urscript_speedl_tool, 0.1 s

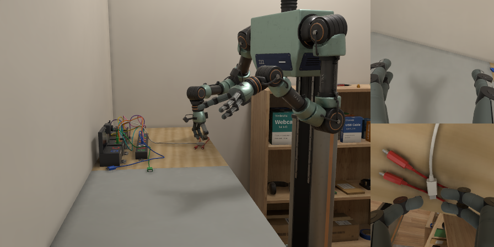R 78 398 1812, 12 99 4, -39 0 92, 25, tips 0 -22 130, 12 20 131, -12 20 131. L 84 158 1159, -83 41 -38, -41 0 91, 126, tips 0 75 145, 12 -74 147, -12 -74 147. Base. Camera 1228, 0 17 99, 100 1 0

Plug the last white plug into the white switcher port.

speedl(in_tool([0.071, 0.010, 0.065, -0.03, 0.06, -0.05]), a=5) # right
rq_move(204) # right
set_thumb([0.000, 0.000, 0.000]) # right
set_index([0.000, 0.000, 0.000]) # right
set_middle([0.000, 0.000, 0.000]) # right
speedl(in_tool([0.000, 0.000, 0.000, 0.00, 0.00, 0.00]), a=5) # left
rq_move(0) # left
set_thumb([0.000, 0.000, 0.000]) # left
set_index([0.000, 0.000, 0.000]) # left
set_middle([0.000, 0.000, 0.000]) # left
set_base([0.000, 0.000, 0.00])
